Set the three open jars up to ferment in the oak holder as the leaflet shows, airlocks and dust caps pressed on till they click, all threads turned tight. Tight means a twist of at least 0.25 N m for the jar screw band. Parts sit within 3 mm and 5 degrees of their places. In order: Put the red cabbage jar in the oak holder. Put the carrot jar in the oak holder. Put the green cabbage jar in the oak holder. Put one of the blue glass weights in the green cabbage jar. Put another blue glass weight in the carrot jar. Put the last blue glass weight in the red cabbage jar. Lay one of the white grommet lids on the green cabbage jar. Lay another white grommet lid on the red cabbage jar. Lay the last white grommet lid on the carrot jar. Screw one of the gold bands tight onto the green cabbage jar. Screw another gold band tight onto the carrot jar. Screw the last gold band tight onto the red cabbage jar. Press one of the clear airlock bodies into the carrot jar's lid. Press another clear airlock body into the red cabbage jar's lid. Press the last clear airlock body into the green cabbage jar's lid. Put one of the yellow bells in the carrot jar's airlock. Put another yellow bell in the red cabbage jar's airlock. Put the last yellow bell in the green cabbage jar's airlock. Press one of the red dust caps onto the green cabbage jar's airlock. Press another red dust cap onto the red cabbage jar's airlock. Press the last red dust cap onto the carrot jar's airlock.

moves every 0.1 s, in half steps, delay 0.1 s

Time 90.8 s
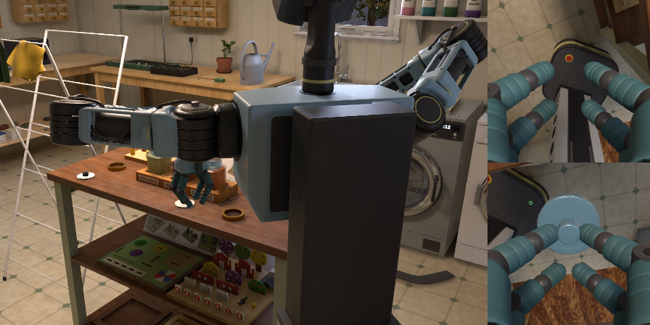C520 R578635567499600500572501569014t519485631i519515631m481511630r481489630e634534540 L468635544500600500584500555022t518519631i519481631m481482631r481519631e413569492

Rt500502500i500496499m500501500r500499500 B505535447
Ri500497499 B505531453
Rt500501500r500498500 B504527460
Ri500498499m500501500 B503522467
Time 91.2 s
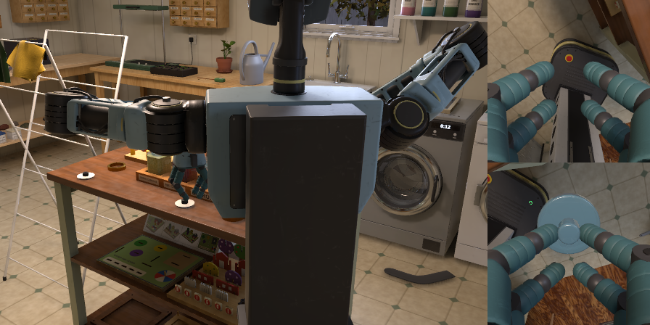C520 R578635559499600500582501557014t519485631i519516631m481512630r481489630e629534524 L466635553500600500591500541022t518519631i519481631m481482631r481519631e403569511

B502517473
B502513480
Rm500501500 B501509487
hold
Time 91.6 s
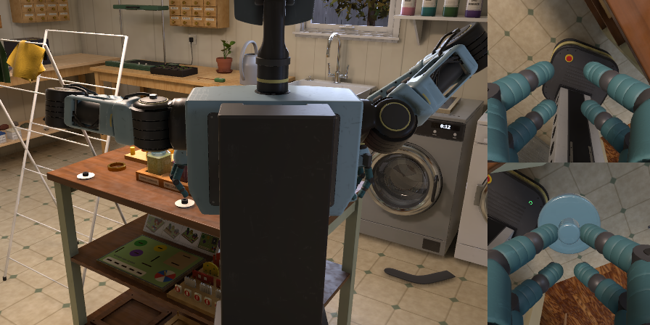C520 R578635555499600500587501550015t519485632i519516631m481512630r481487630e626534516 L465635559500600500594500533022t518519631i519481631m481482631r481519631e399569522

B500504497
Rt500502499i500497499 B502509496
Rm500499500r500501500 B504516491
Ri500496499 B506523487
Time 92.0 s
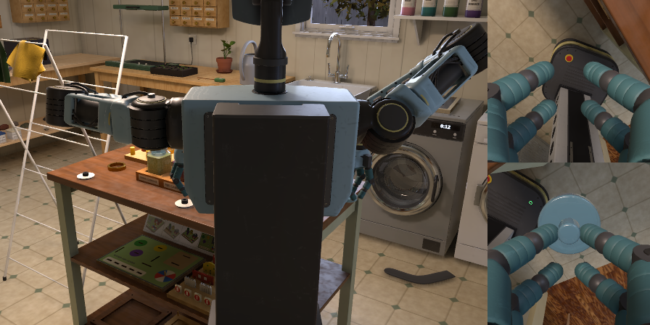C520 R577635554499600500587501549015t519485631i519516631m481513630r481487630e624534514 L465635560500600500595500531022t518519631i519481631m481482631r481519631e398569524

Rt500503499i500494498m500497499r500503499 B508531483
B510538480
B511543477
Ri500496499 B512548474
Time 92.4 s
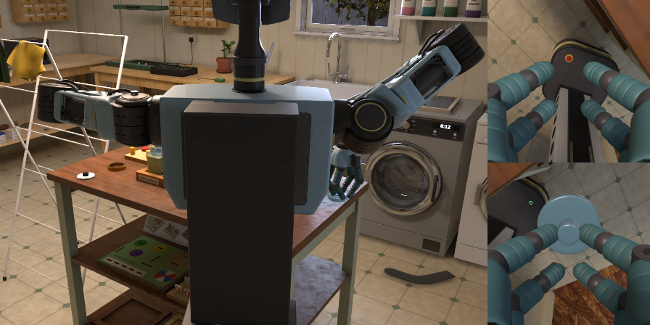C520 R569635555499600500590501544014t519485631i519515631m481511630r481489630e613534513 L457635566500600500596500527022t518519631i519481631m481482631r481519631e388569533

Rm500500501r500500501 B514554471
Rm500501501r500499501 B516558468
Ri500496499 B517562466
Rt500502499i500497499m500501500r500499500 B517565465
